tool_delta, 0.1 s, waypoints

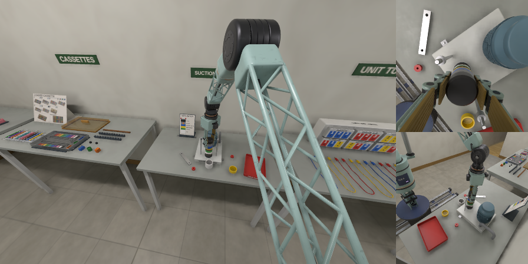R 88 672 787, 0 100 0, 78 0 63, 55. Camera 834, 0 58 81, 100 0 0

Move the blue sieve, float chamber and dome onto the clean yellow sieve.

R497483472500500500490
